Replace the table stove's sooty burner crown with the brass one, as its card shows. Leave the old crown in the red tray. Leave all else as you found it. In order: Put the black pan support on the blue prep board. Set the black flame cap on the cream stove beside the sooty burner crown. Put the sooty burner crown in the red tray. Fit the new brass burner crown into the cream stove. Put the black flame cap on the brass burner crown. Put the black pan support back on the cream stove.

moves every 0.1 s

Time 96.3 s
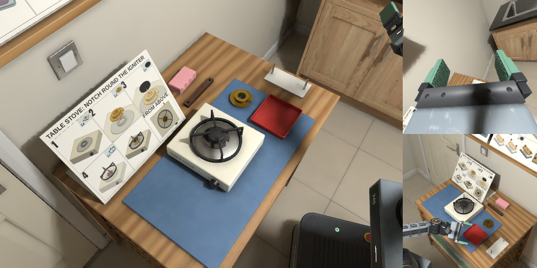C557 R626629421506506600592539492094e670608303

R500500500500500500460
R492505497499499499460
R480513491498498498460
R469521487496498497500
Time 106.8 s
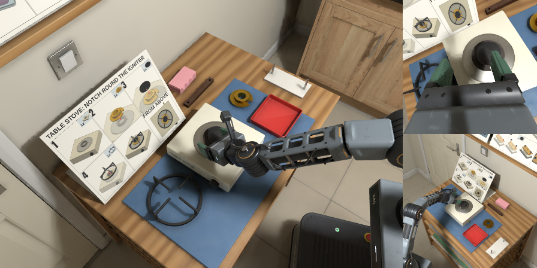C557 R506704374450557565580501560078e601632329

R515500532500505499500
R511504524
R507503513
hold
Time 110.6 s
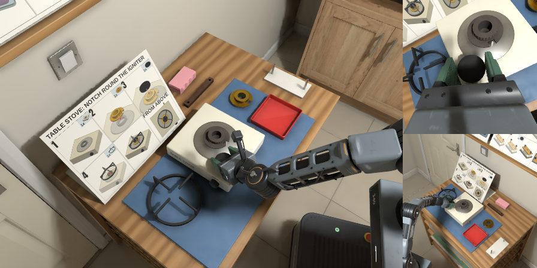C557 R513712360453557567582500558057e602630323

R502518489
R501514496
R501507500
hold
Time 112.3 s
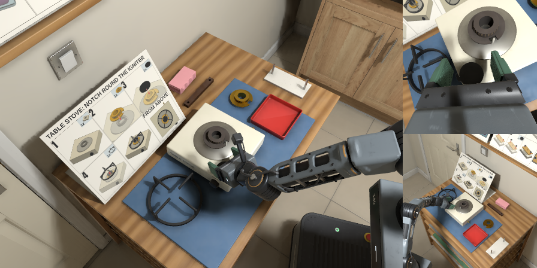C557 R513711362452558566581500559078e603630324

R494489543499496499500
R494491541499496499500
R496493534499496499500
R497495527499497500500
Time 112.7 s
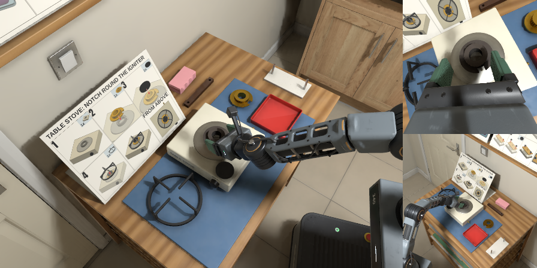C557 R511707379449560562577500564078e604630333

R498497515
hold
hold
R500500500
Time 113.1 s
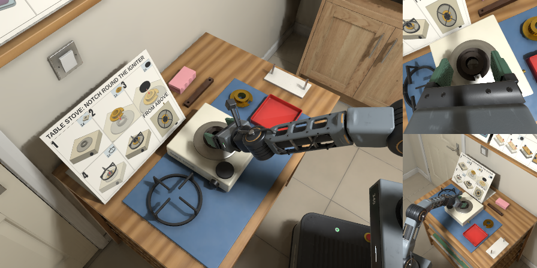C557 R510707383448560561576500565078e604630335

R500501501
R497508504
R494515507
R494516507
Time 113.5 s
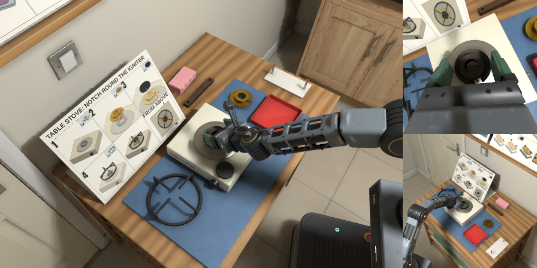C557 R508711385448560561576500564078e602633336

R495512505
R498507503
R499502501
hold
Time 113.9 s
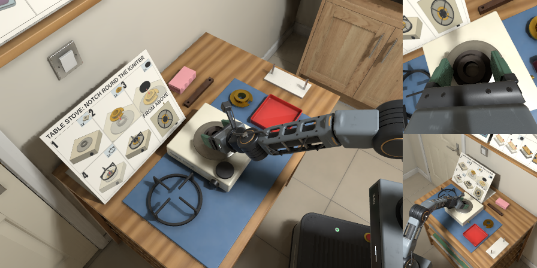C557 R507713386448560561576500565078e600636337

R500499499500500500460
R500500500500500500460
R500500500500500500460
R500500500500500500460
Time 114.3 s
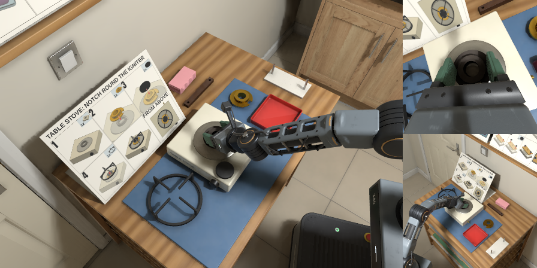C557 R507713386448560561576500565058e600636337

R500500500500500500460
R500500500500500500460
R500499500500500500490
R500494500500500500490
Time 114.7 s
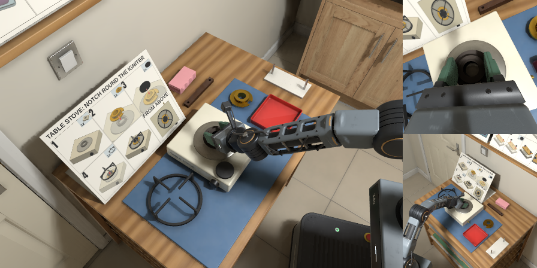C557 R507713386448560561576500564054e600636337

R500487500500500500490
R500482500
R500482500
R500489500
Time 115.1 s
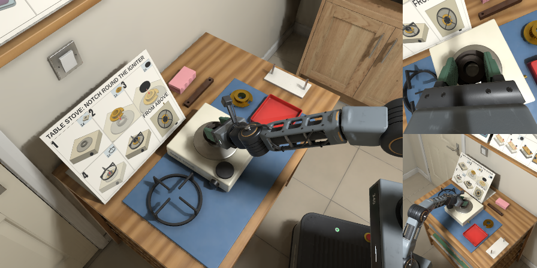C557 R507706386448560561576500564054e602633336

hold
hold
hold
R500499500
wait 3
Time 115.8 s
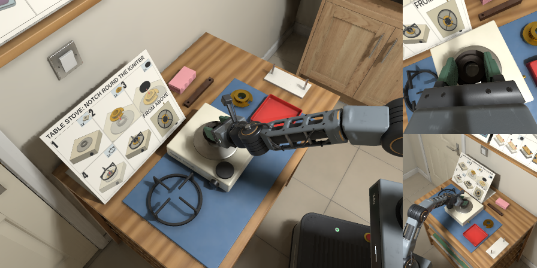C557 R507706386448560561576500564054e602632336

R510498506
R521497512500501500500
R528499516500505500500
R531504518500510500500
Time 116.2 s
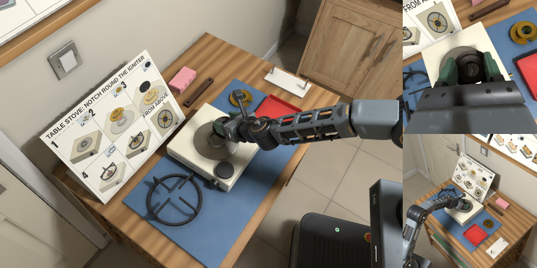C557 R517706392451560564580500560054e606629338

R535508520500514500500
R539510523500515499500
R542510524500515499500
R544511525500514500500
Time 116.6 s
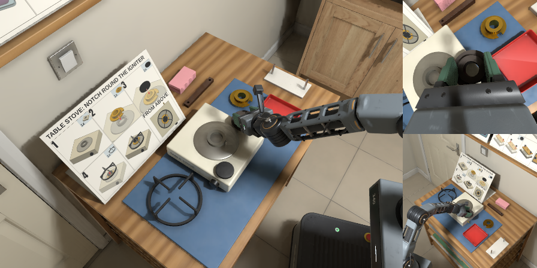C557 R534710402467560573591500542054e610627340

R544511525500513500500
R543511524500513500500
R541511523500514500500
R540511522500515500500
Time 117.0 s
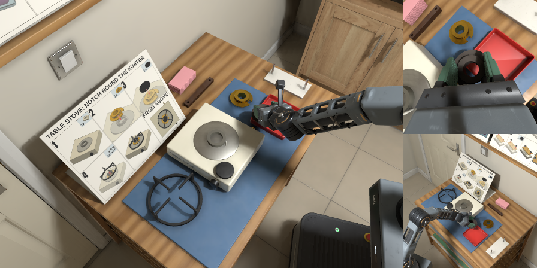C557 R553715413482560578598501522054e614625345

R536511520500514499500
R532511517500511499500
R526513514500506500500
R520513511500502500500
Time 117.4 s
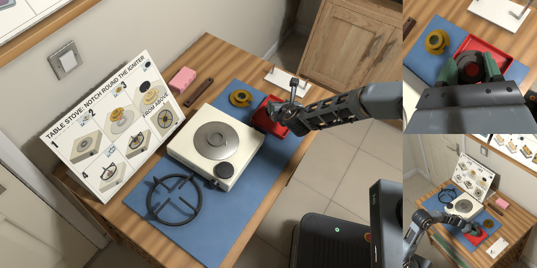C557 R565720420493560580600500509054e615627349

R512509506
hold
hold
hold
R496509501
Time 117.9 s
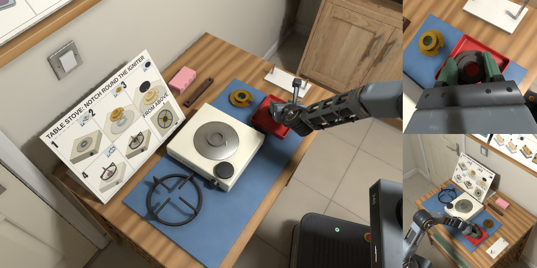C557 R567722421493560580600500509054e615627351

R493519502
R495520501
R499514500
R500507500
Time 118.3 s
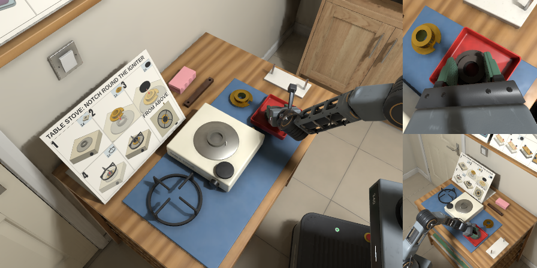C557 R565729422493560580600500509054e611632353

R500502500
hold
hold
R500501500499500500524
hold
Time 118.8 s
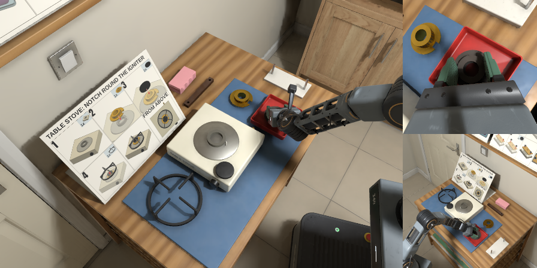C557 R565730422493560580600500509054e611633354

hold
hold
hold
hold
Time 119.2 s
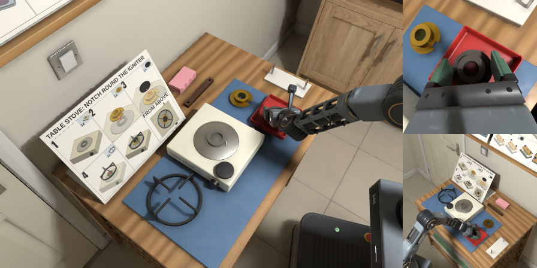C557 R565730422493560579600500509078e611633354

R500500500
hold
R500494500
R499483500
R493478505501498500500
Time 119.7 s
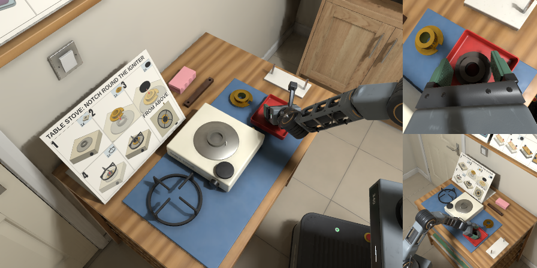C557 R565725422492560579600500509078e612631353

R481481512501495500500
R471490519501491500500
R464499523501488500500
R462504524501488501500
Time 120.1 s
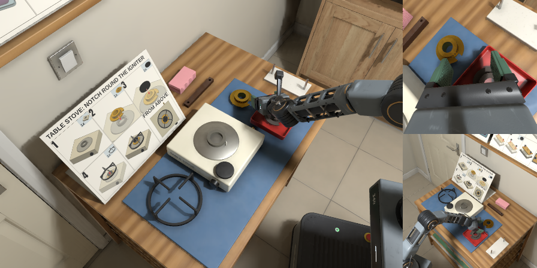C557 R551722430481559578597500523078e611633355

R463505523502488501500
R468505520502489500500
R473504517501491500500
R482503511501494501500
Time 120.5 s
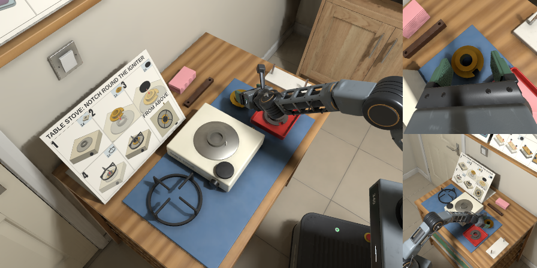C557 R538724439470558576593500537078e607643360

R492501505
hold
hold
hold
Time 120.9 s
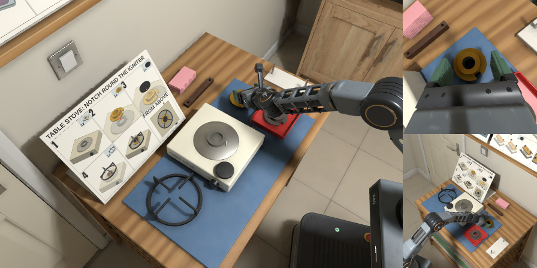C557 R537724439469557576592500538078e606644361

R496508504500499500500
R492515508500498500500
R491515509500498500500
R494510507500498500500
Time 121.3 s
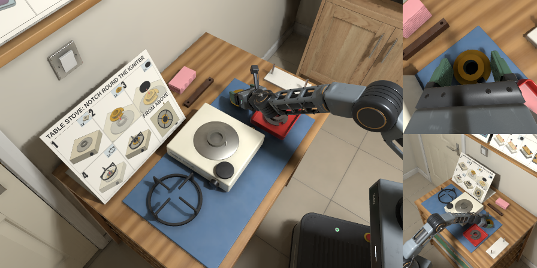C557 R534729442467557575591500540078e604650363

R497506504
hold
hold
R500499500500500500460
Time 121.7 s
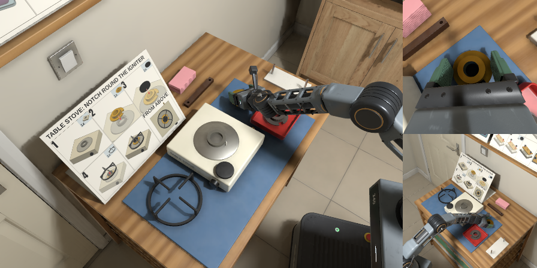C557 R533730443466557575591500541078e604652364

R500500500500500500460
R500500500500500500460
hold
hold
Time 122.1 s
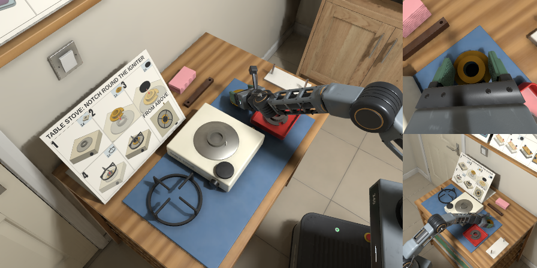C557 R533730443466557575591500541064e604652364

R500500500500500500460
R500500500500500500460
R500500500500500500490
R500499500500500500490
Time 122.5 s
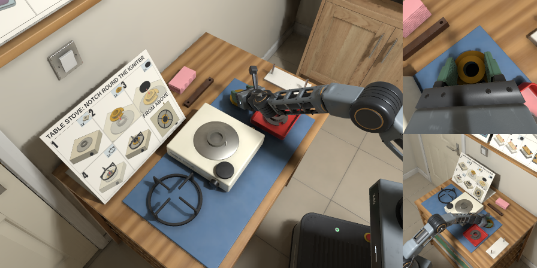C557 R533730443466557575591500541055e604652364

R500492500500500500490
R500485500
R500480500
R500479500
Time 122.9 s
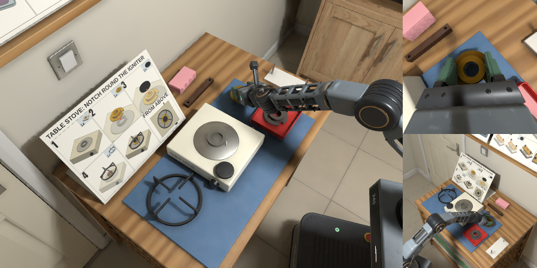C557 R533724443466557575591500541055e605649363

R500486500
hold
hold
R495492490
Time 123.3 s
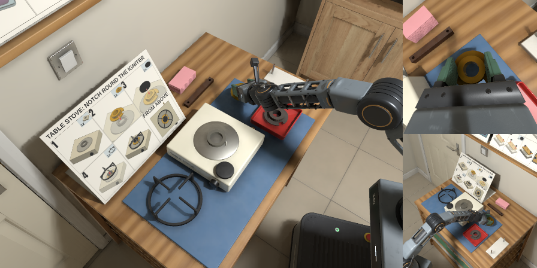C557 R533722443467558575591500541055e606647363

R490485478
R485482466
R481484459
R478485455
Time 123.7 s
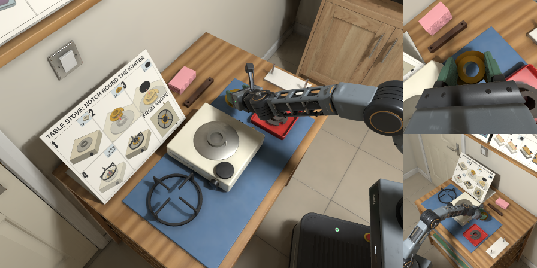C557 R526714427466557575591500541055e604641355

R478486454
R479487455
R478486454
R478487454500501500500
